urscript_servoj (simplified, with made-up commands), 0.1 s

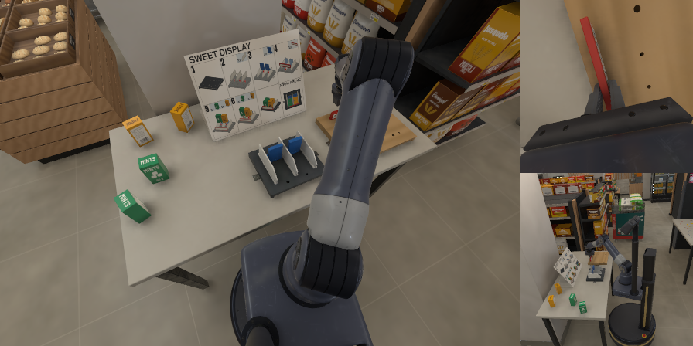R joints 23 57 58 -18 55 60, 612 -302 895, 8 -31 -95, -96 -27 1, 16. Torso joints 494. Base. Head -9 58. Camera 9 142 1505, 52 -8 -85, -16 -99 0
servoj([0.4095, 0.9888, 1.0117, -0.3185, 0.9549, 1.0493])
rq_move(219)
set_torso([0.494])
set_base([0.000, 0.000, 0.0000])
set_head([-0.1600, 1.0208])

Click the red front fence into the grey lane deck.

rq_move(255)
set_base([0.000, 0.000, 0.0001])
set_head([-0.1621, 1.0191])
